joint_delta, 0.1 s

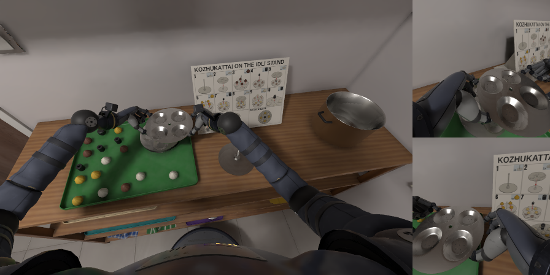R joints 25 14 -39 102 20 -60 64, 555 34 115, 6 64 -77, 100 -8 1, 51, tips 14 2 124, 15 92 125, 6 44 73, -10 40 64, -21 40 58. L joints 26 47 -32 95 75 -46 26, 569 202 114, -5 -64 -76, -100 8 0, 50, tips 14 -3 125, 15 -92 126, 6 -44 73, -10 -40 64, -21 -40 58. Torso joints 801. Base. Head -3 55. Camera 122 -4 642, 57 -3 -82, -6 -100 0

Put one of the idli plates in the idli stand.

R485554532583537458504499t501501500i500499500m500500501r500500500l500500501 L517490486568435471595499t500499500i500501500m500500501r500500500l500500501 B500500500
